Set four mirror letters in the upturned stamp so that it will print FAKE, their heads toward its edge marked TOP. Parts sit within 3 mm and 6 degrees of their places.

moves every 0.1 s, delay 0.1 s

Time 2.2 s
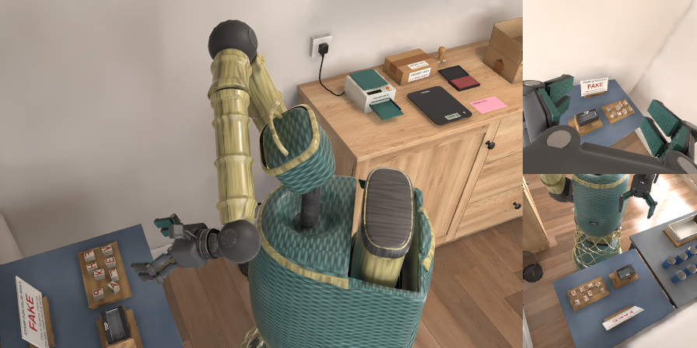C543 R440730435412541524525497597112e483661533

hold
R496504504
R491511510500501499486
R483520517499505498500
R476528524498509496481
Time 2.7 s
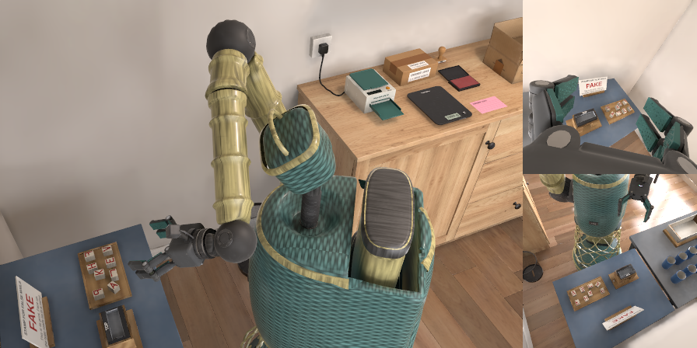C543 R437734438413542525527497596098e482662534

R473532527498512494500
R472532529497513493483
R472532528497513493500
R472533528497513494484e473517509
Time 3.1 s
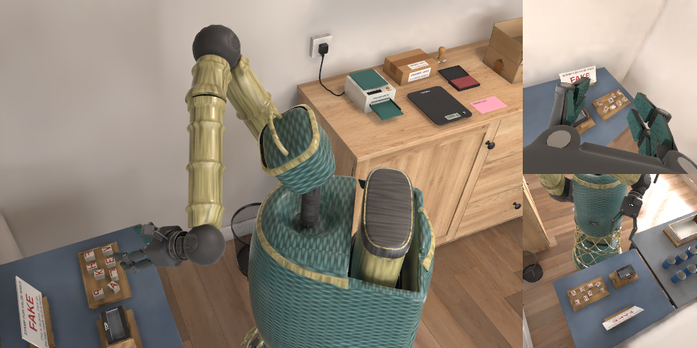C543 R425748450423551538543498590071e473666537

R473532528496514494500
R473532529495514494484
R473532529495513495500
R473532529496513495490
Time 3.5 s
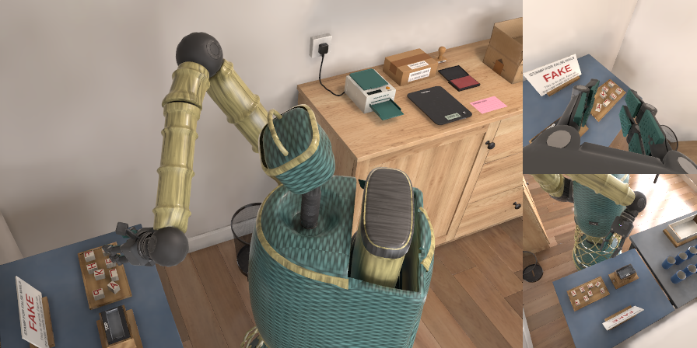C543 R412762463437560549561499579044e462674541

R473532529495513495500
R473532529495513495500e476523519
R474532529495513496500e477524519
R474532529494513496500
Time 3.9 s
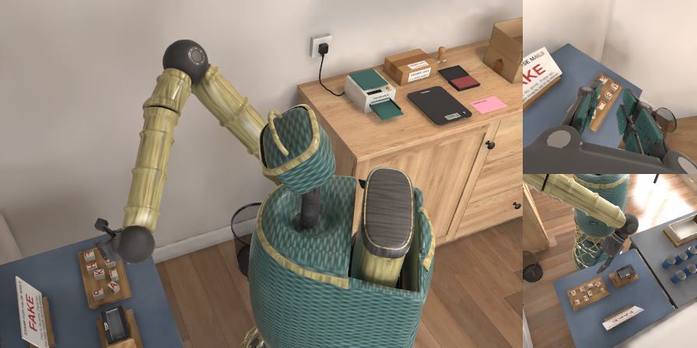C543 R400776476453568556576499565036e452683548

R475532528494513496500
R475533528494513497500
R477535526494513497500
R481538523494511498500
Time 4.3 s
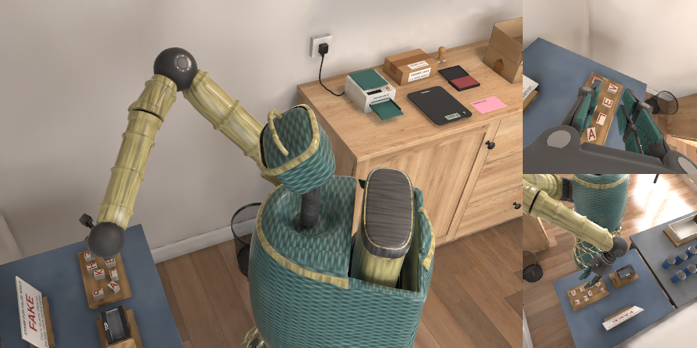C543 R388791489469576557587499549036e443694556

R486535516496508499500e484524512
R493529508498504499500
R497519503
R500509500
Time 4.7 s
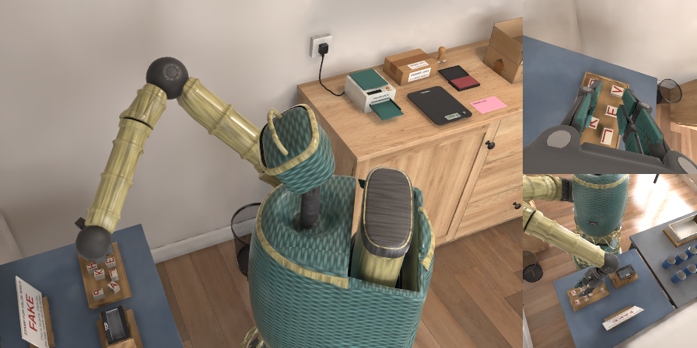C543 R383806495477580556592499539036e436704561

hold
R500500500
hold
R500500500
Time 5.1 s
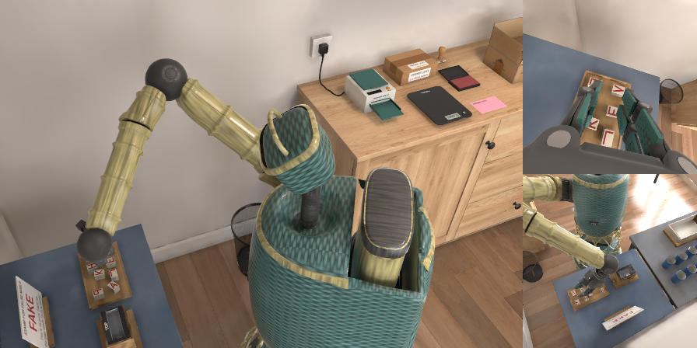C543 R383807495476579556592500540036e435705561

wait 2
R501501500
R507505502
R512511505500501500500
R511513505
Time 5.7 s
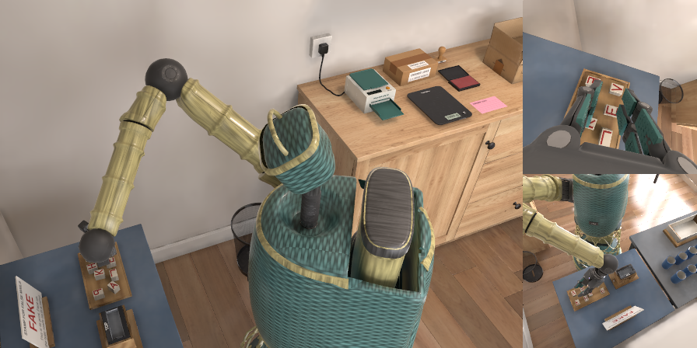C543 R385809496476579556592500540036e435705561

R507513503
R503513501
R501512500
hold
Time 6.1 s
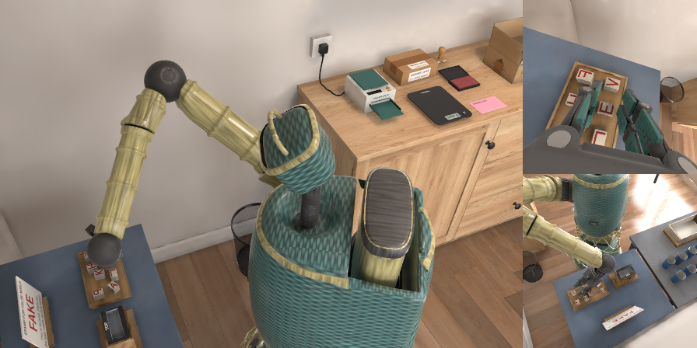C543 R387815497476579556592500539036e434707562

R500502499
hold
R501500500
R500500500500500500463
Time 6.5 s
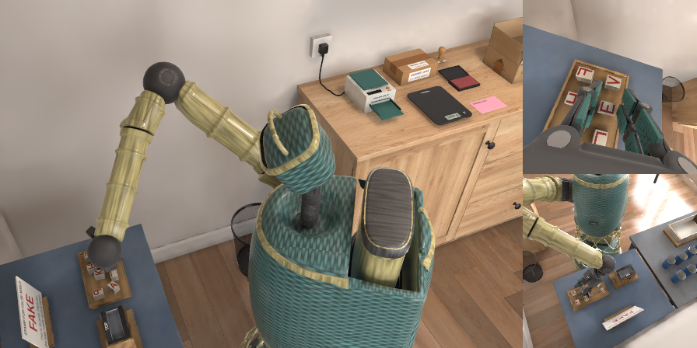C543 R387816497477579556592500539036e433708561

R500499500
hold
hold
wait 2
R500490500
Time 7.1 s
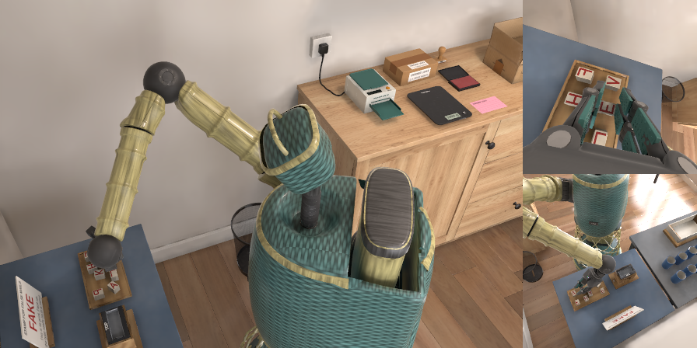C543 R387816497476579556592500539027e433707561

R500480499500499500500
R501474496500493501500e512488508
R502474493500487501500e513488510
R502480491500484500500
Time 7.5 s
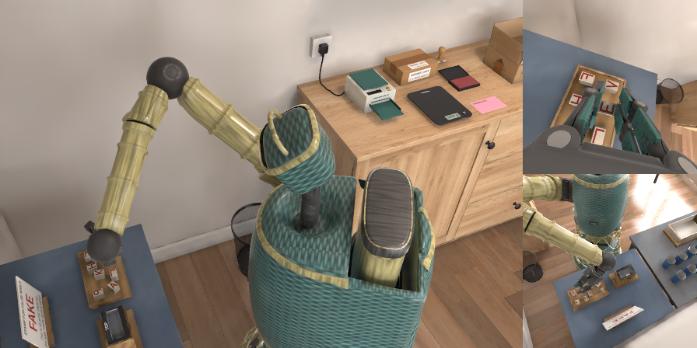C543 R387808496474579555590500543027e437704563

R502486491500482500500
R502490489500481500500
R503492489500482500500
R503493489499482500500
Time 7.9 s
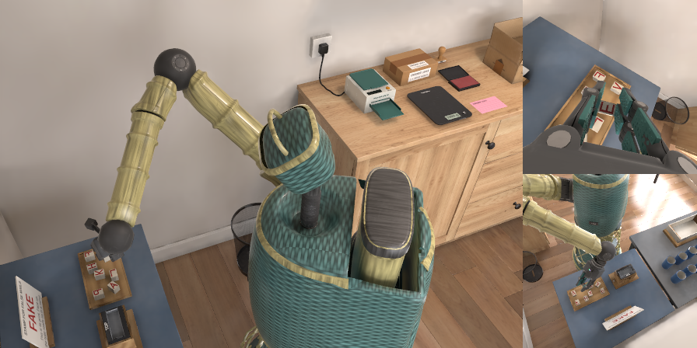C543 R389801492460579546576500566027e441700567

R504493488499482500500
R504494488500482500500
R503495487500481500500
R503495487500481500500
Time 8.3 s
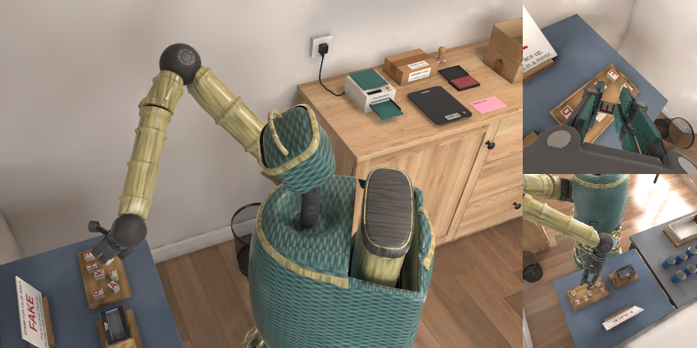C543 R390798487449579533555500584027e444699572

R504496487500482500500e504505515
R504496487499482500500
R503497487499481500500
R504496486500481500500
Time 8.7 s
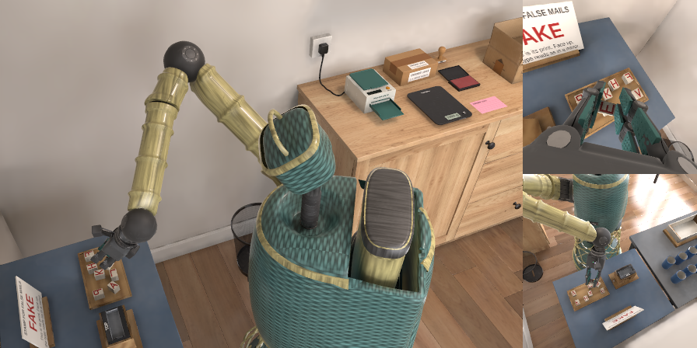C543 R392797481442579518529500596027e446701578

R505497486500482500500
R504497486499482500500
R503497487499481500500
R504497487500481500500
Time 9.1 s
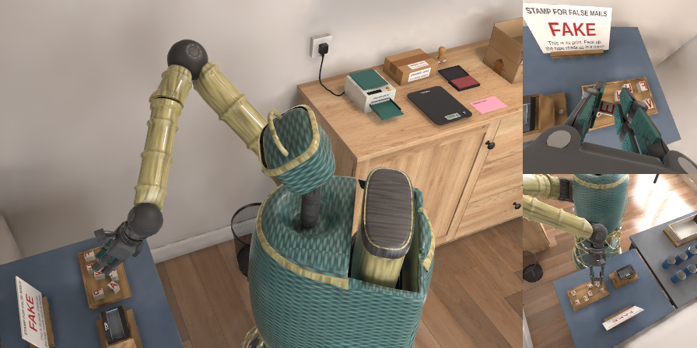C543 R393795475439579501501500600027e448703583

R504497487500482500500
R504497487499482500500
R504497487499481500500
R504497487500481500500
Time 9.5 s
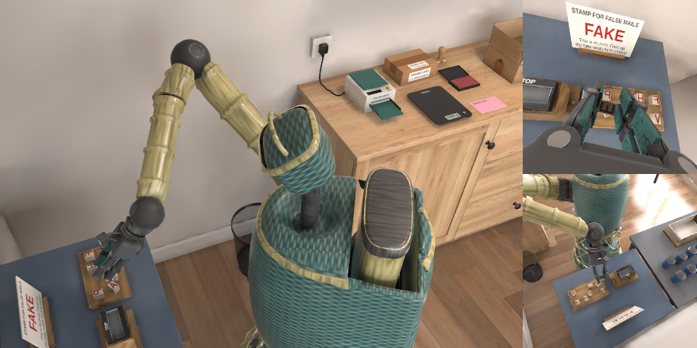C543 R395794469441579484473500596027e449706589

R504497486500482500500
R504497486500482500500
R505497487499481500500e498513512
R505496487499481500500e497514511
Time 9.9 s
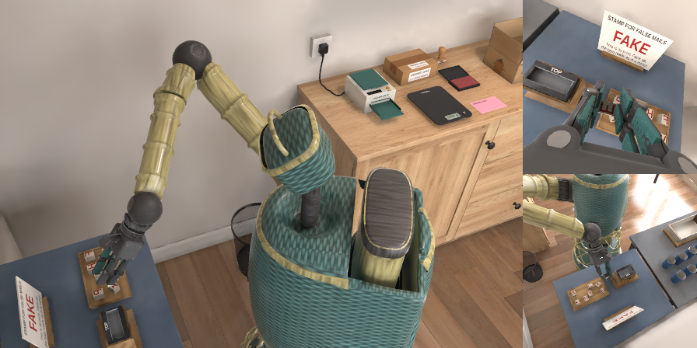C543 R397793463448580468447499585027e449709593

R504497487500482500500e496513508
R504497486500482500500
R504497486499481500500
R505497487499481500500
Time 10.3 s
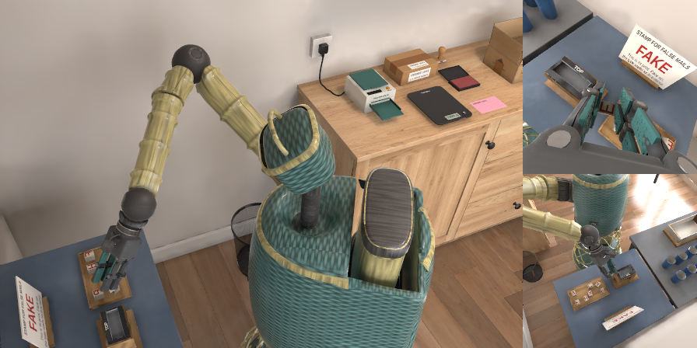C543 R399791457459579455426499567027e448715596

R504497487500482500500
R504497487500482500500
R505497487500481500500
R504497488500481500500
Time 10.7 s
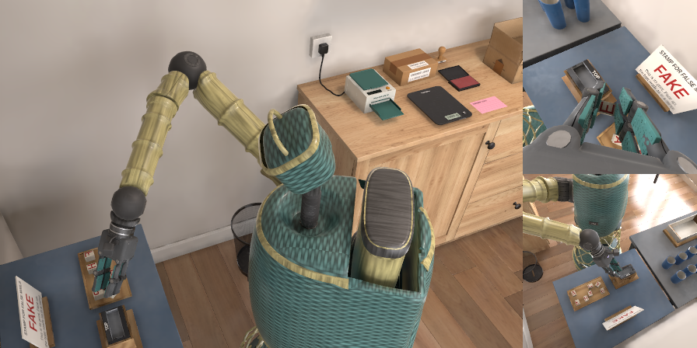C543 R401790451474580445410500543027e444722598

R504497487499481500500
R504497486499482500500
R505497486500482500500
R505498487500481500500
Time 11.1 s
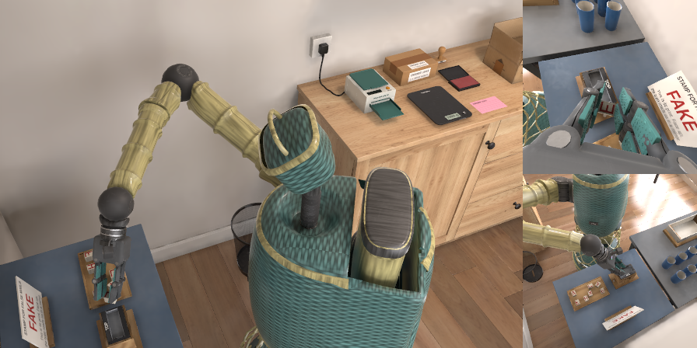C543 R403789446490579440401500516027e437733597

R504498487500481500500
R504498487500482500500
R505498486500482500500
R505499485500482500500
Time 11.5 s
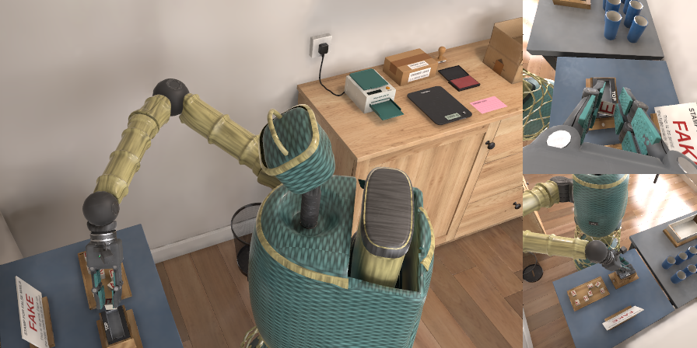C543 R405788440508580440401500488027e429743592

R505500484500483500500
R506504483500487500500
R506507484500492500500
R503505490
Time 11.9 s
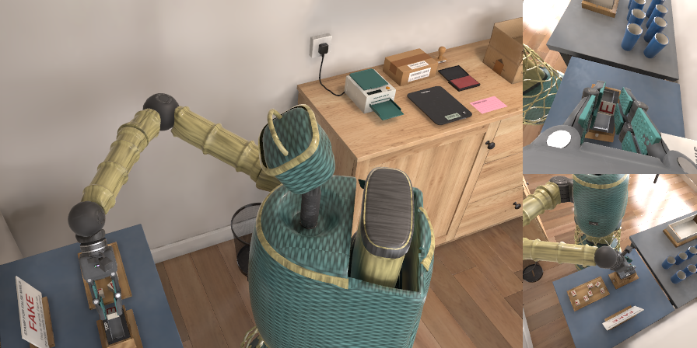C543 R408788433522580444407500464027e422750583

R501503497499499500500
R501502500
R500501500500500500500
hold
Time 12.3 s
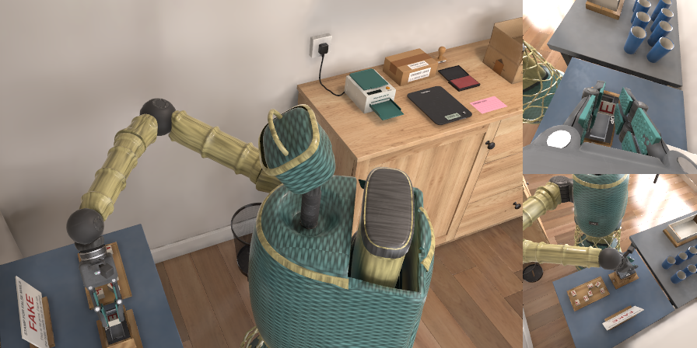C543 R409790431524579444408500460027e421752580

hold
hold
R503505495
R505509489
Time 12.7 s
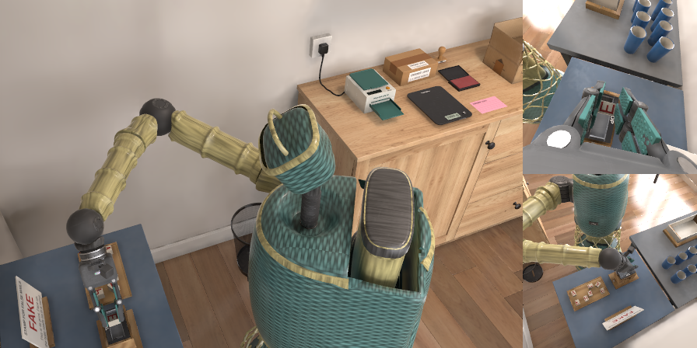C543 R408790431524579444408500460027e421752580

R504509489
R503506493
R502506497
R501508499
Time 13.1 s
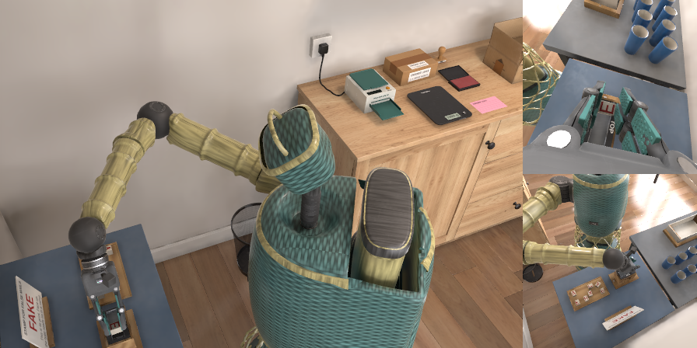C543 R410794427524579444408500460027e419753577

R500508499
R500507500
R500506500
R500505499
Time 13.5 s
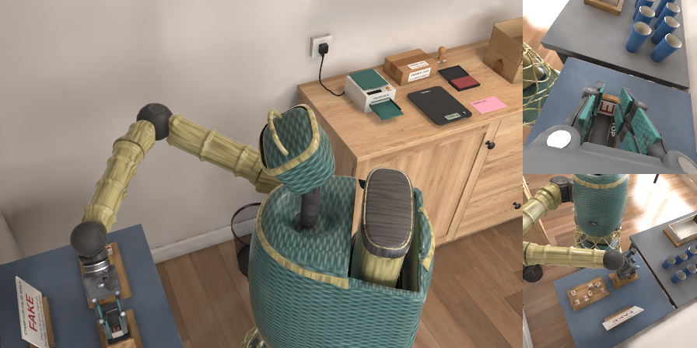C543 R410797427524579444408500460027e419754577

R500503499
hold
hold
R501500500500500500510
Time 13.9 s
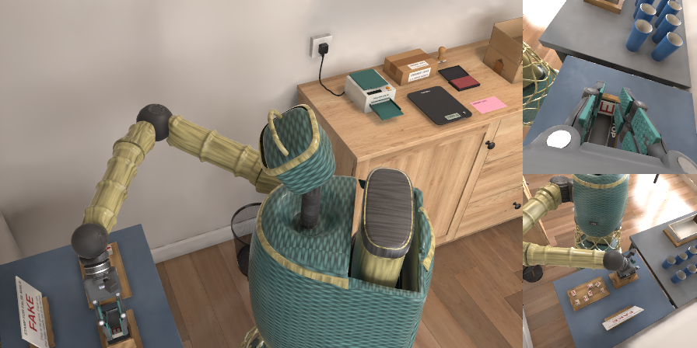C543 R410798427524579444408500460027e419755577

hold
R500500500
hold
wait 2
R499490502500501500500
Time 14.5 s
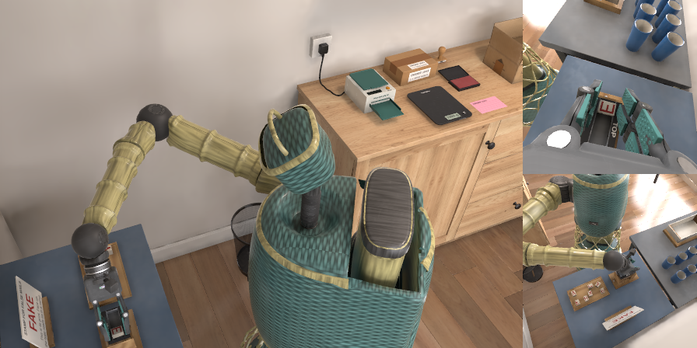C543 R410798427524579444408500460037e419755577

R497482505500503500500
R495484510502509501500
R492492513503515501500
R492496512503517501500
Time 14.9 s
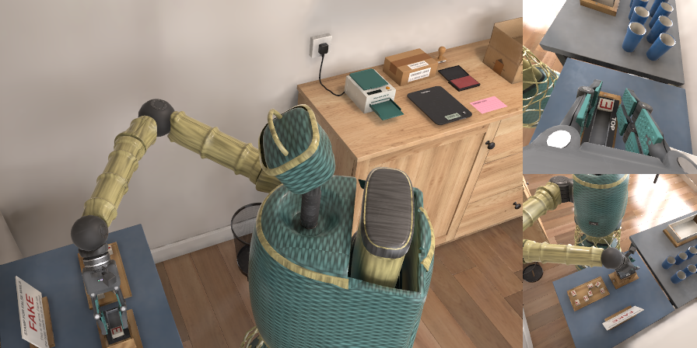C543 R409793429520580443406500467037e421750580

R493498511503518500500
R494500510503519500500
R494501510503519500500
R493500510503518500500
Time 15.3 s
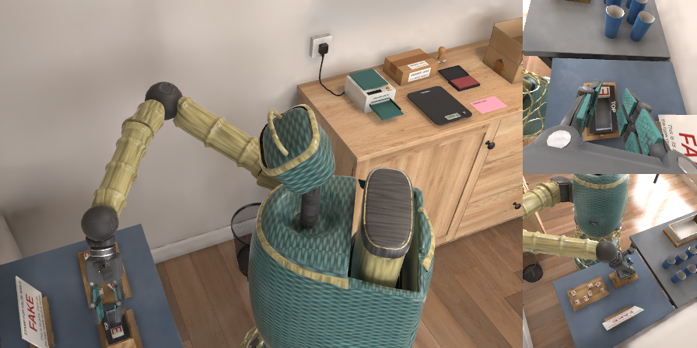C543 R406792434504583444400500494037e427738584

R493501510503518500500
R493501510503519500500
R493501510503519500500
R493502511503518499500
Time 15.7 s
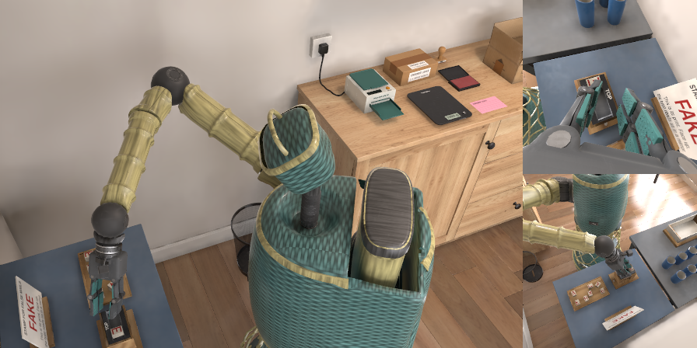C543 R402793439488585448403500522037e433724584

R494503511503518499500
R493502511502519499500
R493501511502519499500
R493502511502519499500
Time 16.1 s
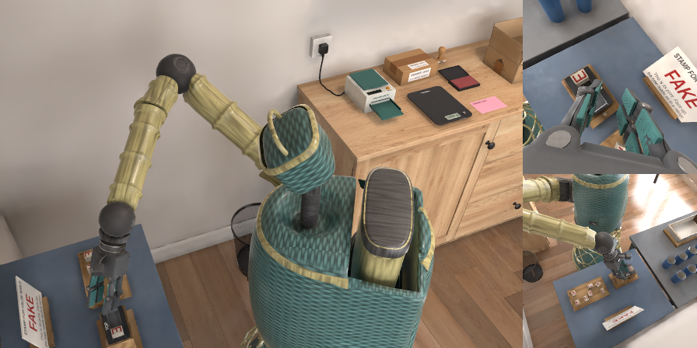C543 R399794444476587456413500549037e439712582

R493503511502519499500
R494502511502519499500e508483490
R493502512501518499500e507485491
R493502513501518499500e508484489
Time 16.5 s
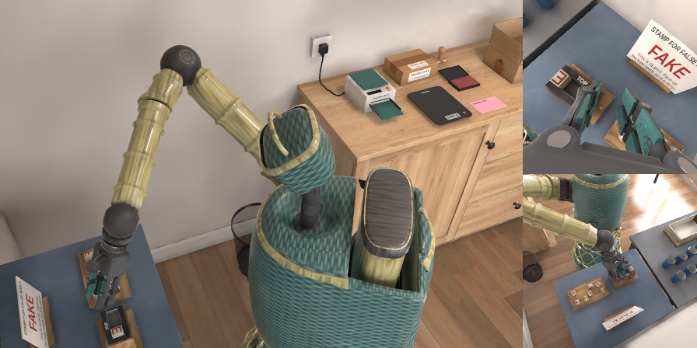C543 R396795449466588467431500572037e444704577

R494502513501519499500e508484488
R494502512501519500500e507485487
R493502512501519500500
R494502512501519500500
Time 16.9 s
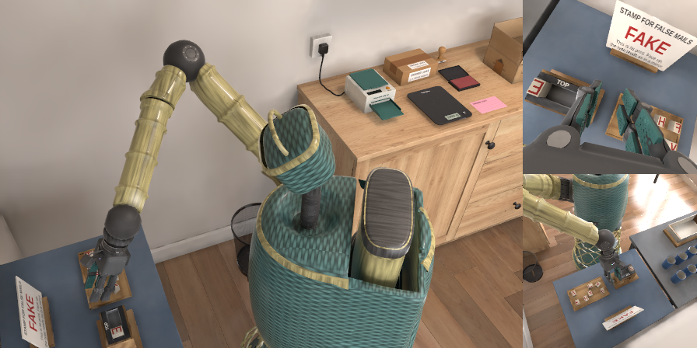C543 R393796454459589478454500589037e447697573

R494502512500519500500
R495501513500519500500
R495501514501519500500
R495502513501518501500
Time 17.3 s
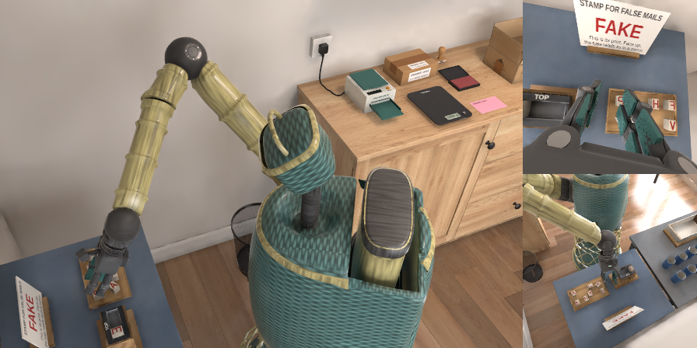C543 R390796460455589491481500598037e449692567

R495502512500518501500
R495502513500519501500
R496502513501519501500
R496502512501519502500
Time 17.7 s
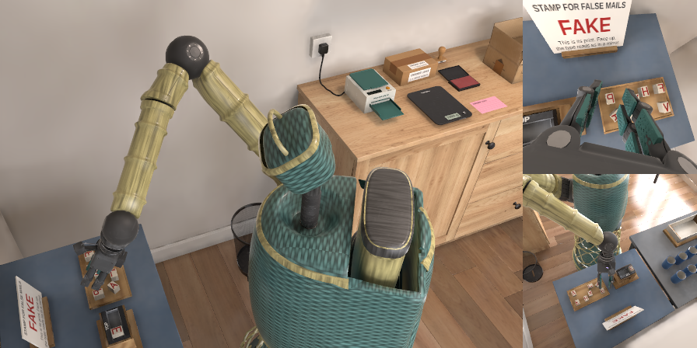C543 R388797466453588504510501600037e451688562

R496502512501519502500
R496502512501519502500
R496502512502518502500
R497502511502518502500
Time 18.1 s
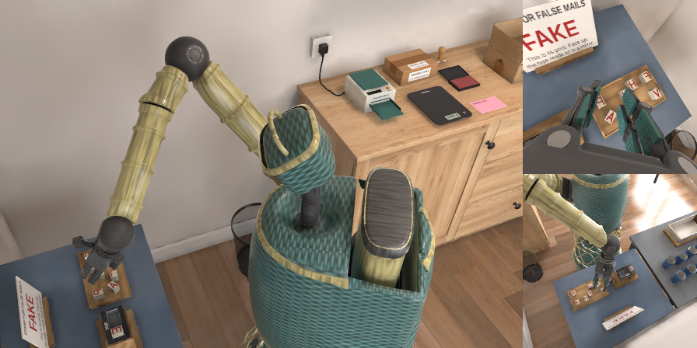C543 R386798472454587519538500592037e452684554

R496502512502519502500
R496504512502519502500
R497504511502518502500
R497504510502518502500
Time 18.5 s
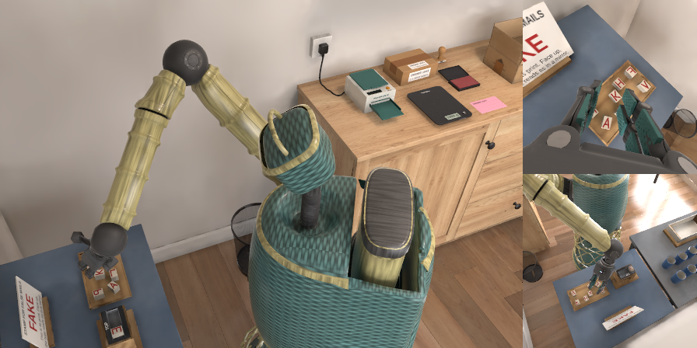C543 R384799477459585533563500578037e451683546

R497505510502519502500
R497506510503519502500
R498506509503518501500
R498508508503518501500
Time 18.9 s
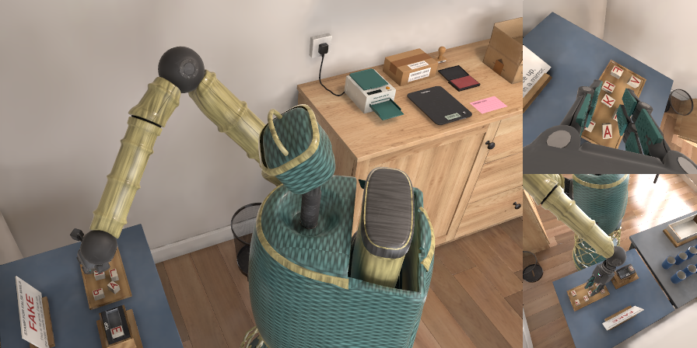C543 R383802482467582547582500557037e450683538

R498511509503517501500
R498514507503513501500
R498516506502509501500
R499512503
